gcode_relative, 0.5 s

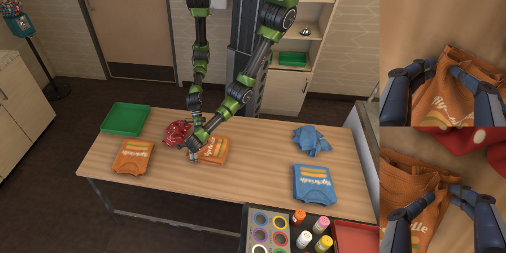R 396 -1 21, 5 5 -100, -64 -77 -7, 24, tips 0 -22 144, 12 19 147, -12 20 146. L 539 71 21, -5 -5 -100, -67 -73 7, 25, tips 0 21 145, 12 -20 146, -12 -20 146. Base. Camera 1169 664 1190, -50 -47 -73, -64 77 -6

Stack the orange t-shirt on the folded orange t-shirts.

T1 G91 G1 X3.1 Y5.0 Z-1.2 A-0.9 B0.5 C0.0 S0.0
T1 M100 (thumb) 0.0 25.5 -13.2
T1 M100 (index) 0.0 -21.3 -8.9
T1 M100 (middle) 0.0 -21.8 -8.8
T2 G91 G1 X-4.1 Y-4.2 Z-0.8 A1.0 B-0.7 C0.0 S0.0
T2 M100 (thumb) 0.0 -26.0 -12.9
T2 M100 (index) 0.0 21.8 -8.9
T2 M100 (middle) 0.0 22.2 -9.0
